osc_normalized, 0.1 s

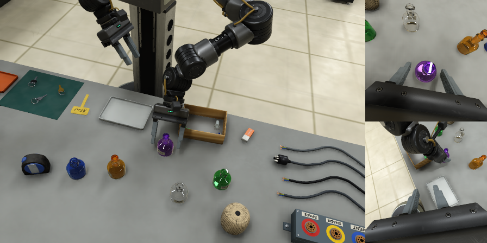R 463 253 1018, 2 58 -81, 100 -4 -1, 36. L 594 456 842, 61 17 -77, 26 -97 0, 74. Camera 1121 701 1613, -62 -23 -75, -43 90 8

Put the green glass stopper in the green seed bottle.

[0.002, -0.014, -0.014, 0.048, 0.043, 0.000, 0.35, -0.020, -0.008, 0.059, 0.033, 0.034, -0.056, -0.35]
